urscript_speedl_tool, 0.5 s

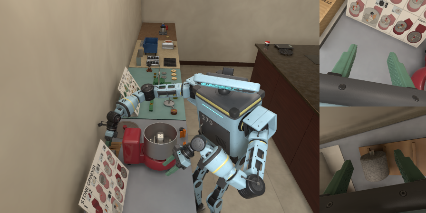R -321 1118 1182, -21 91 -35, 5 37 93, 73. L 55 913 817, -70 70 -15, -21 0 98, 54. Base. Camera 1197, 1 56 83, 100 -2 0

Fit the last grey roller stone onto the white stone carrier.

speedl(in_tool([-0.030, -0.002, -0.003, 0.00, 0.01, 0.02]), a=5) # right
rq_move(87) # right
speedl(in_tool([0.000, 0.000, 0.000, 0.00, 0.00, 0.00]), a=5) # left
rq_move(129) # left
set_base([0.000, 0.000, 0.000])
